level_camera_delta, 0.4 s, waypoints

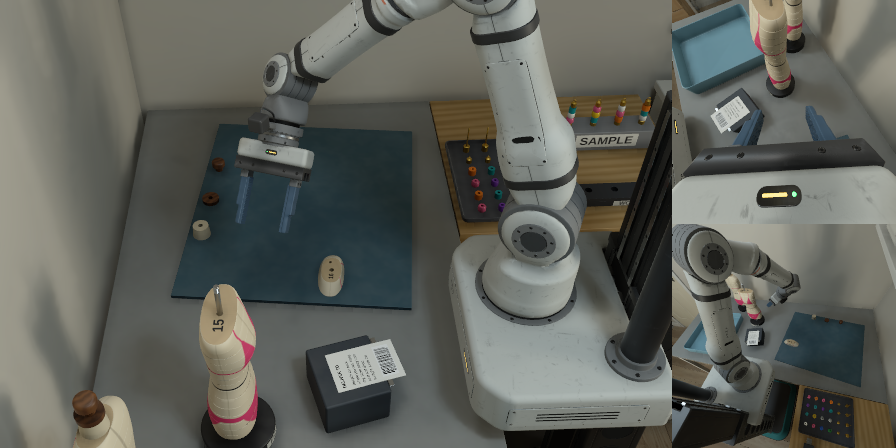R -117 872 904, -20 74 -64, -95 0 30, 61. Base. Camera 1153, 0 70 72, 100 0 0

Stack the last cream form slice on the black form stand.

R561606588499492500500
